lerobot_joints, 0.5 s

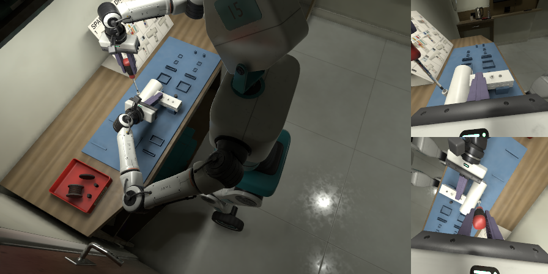R joints 106 9 -93 57 -76 98 -56, 557 -56 229, 1 1 -100, 97 26 1, 30. L joints 57 33 -71 91 -65 48 -63, 453 -67 84, -7 -89 -45, -100 8 0, 0. Torso joints 330. Base. Camera 3 500 1091, 16 -41 -90, -93 -37 0
{"right_j1.pos": 106.4, "right_j2.pos": 8.8, "right_j3.pos": -93.1, "right_j4.pos": 57.5, "right_j5.pos": -76.0, "right_j6.pos": 97.7, "right_j7.pos": -55.8, "right_grip.pos": 24, "left_j1.pos": 56.8, "left_j2.pos": 32.8, "left_j3.pos": -71.3, "left_j4.pos": 90.9, "left_j5.pos": -64.7, "left_j6.pos": 47.6, "left_j7.pos": -63.1, "left_grip.pos": 0, "t1.pos": 330.0, "forward.pos": 0.0, "left.pos": 0.0, "turn_left.pos": 0.0}

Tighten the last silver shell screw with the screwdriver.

{"right_j1.pos": 104.3, "right_j2.pos": 9.2, "right_j3.pos": -89.1, "right_j4.pos": 57.8, "right_j5.pos": -79.5, "right_j6.pos": 99.7, "right_j7.pos": -122.3, "right_grip.pos": 0, "left_j1.pos": 56.9, "left_j2.pos": 32.7, "left_j3.pos": -71.5, "left_j4.pos": 90.8, "left_j5.pos": -64.9, "left_j6.pos": 47.7, "left_j7.pos": -62.9, "left_grip.pos": 0, "t1.pos": 329.9, "forward.pos": -0.1, "left.pos": 0.0, "turn_left.pos": 0.0}
